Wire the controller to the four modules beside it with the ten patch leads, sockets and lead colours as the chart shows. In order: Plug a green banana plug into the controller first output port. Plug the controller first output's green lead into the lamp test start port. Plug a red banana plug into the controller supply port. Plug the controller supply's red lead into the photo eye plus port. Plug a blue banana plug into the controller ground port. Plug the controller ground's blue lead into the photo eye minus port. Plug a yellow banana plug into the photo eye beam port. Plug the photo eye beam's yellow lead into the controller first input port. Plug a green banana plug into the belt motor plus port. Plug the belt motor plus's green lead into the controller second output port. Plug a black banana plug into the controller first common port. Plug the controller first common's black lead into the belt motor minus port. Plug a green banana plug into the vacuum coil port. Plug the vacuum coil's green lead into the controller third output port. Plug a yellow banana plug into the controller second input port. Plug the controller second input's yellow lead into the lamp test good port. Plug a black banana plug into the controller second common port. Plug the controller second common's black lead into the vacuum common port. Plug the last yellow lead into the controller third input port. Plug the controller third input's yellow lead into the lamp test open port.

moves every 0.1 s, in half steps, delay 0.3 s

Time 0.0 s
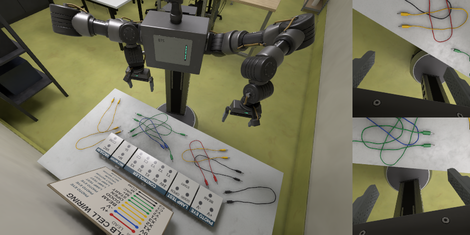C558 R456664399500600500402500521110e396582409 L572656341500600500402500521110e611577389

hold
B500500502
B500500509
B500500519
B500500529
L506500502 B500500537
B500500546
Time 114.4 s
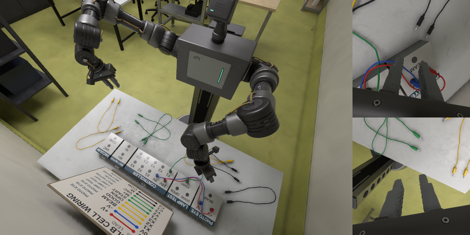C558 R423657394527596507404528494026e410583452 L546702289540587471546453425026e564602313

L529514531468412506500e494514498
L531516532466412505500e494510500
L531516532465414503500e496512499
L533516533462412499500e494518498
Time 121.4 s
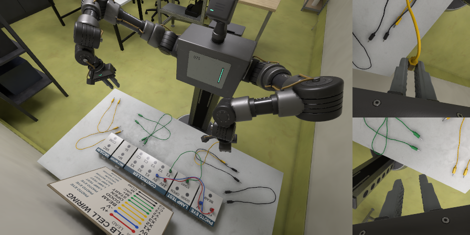C558 R423657394527596507404528494026e410583452 L562669322533594513523479595013e597573318

L473368503511544529500e536426578
L480368502508546532500e538438573
L485370501507550534500e539452565
L487374500506554536500e537462558
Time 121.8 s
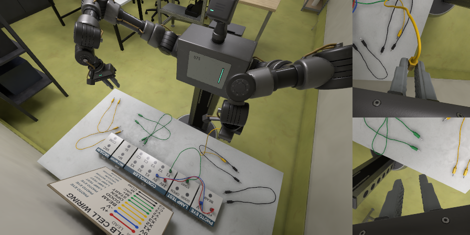C558 R423657394527596507404528494026e410583452 L555643322518597515553477582013e604557332

L489378500503558539500e533464558
L491386501499560540500
L492392504495562543500
L492400504490564545500e550494522
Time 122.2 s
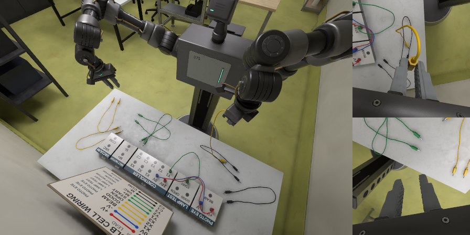C558 R423656394527596507404528494026e410583452 L551616323499599516583491556013e612548345

L495412502485566548500e556506503
L492426504481568548500e563520484
L489436507476568549500e567530473
L485448514470564549500e570542457
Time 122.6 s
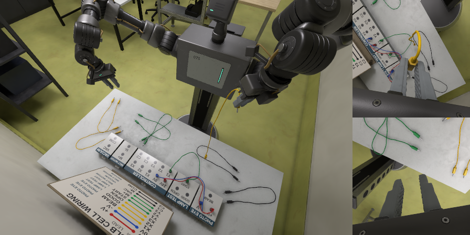C558 R423657395527596507404528494026e410583452 L549594324477596517597521514013e621546351

L479456518466562549500
L472468524463560551500
L463478532459558549500
L452488540455554550500
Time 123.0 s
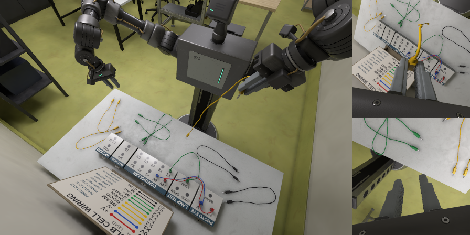C558 R423657394527596507404528494026e410583452 L547582326453587517579550464013e634553344

L440496549451550548500
L427506561450546546500
L418514571451540544500e498520476
L409522578452534540500e476504483
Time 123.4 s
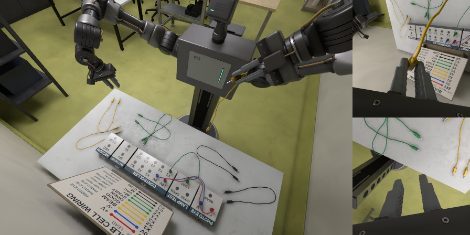C558 R423656394527596507404528494026e410583452 L539578332432572516537552423013e644564336

L403528582453528537500e457490485
L403542578455524533500e438486484
L412554562460520530500e435490481
L464564506483506519500e476518470
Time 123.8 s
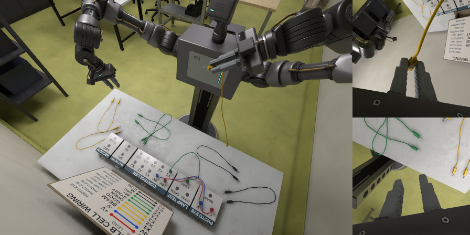C558 R423657394527596507404528494026e410583452 L522581347417554514501526403013e640565332

L521568446511490504500e530548462
L562572409535476496500e566568464
L573574403549466492500e571570474
L566578409556460492500e566568481
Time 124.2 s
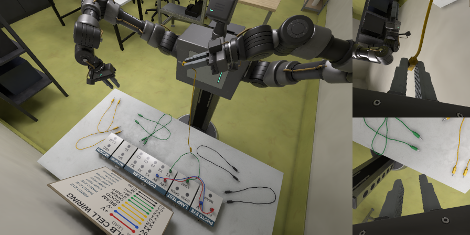C558 R422657395528596507404528494026e410583452 L509591354410542511490505401013e635568327

L555582417556458490500e559566483
L548586424558458491500e551562488
L548588424561454494500
L548590424563452497500
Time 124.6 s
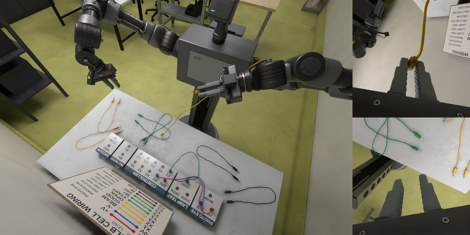C558 R424656394527596507404528494026e410583452 L523607335410543504514539409013e649583322

L547592426564450499500
L542592430564448499500
L534590434565446502500e525548496
L529586436566446504500e518544496
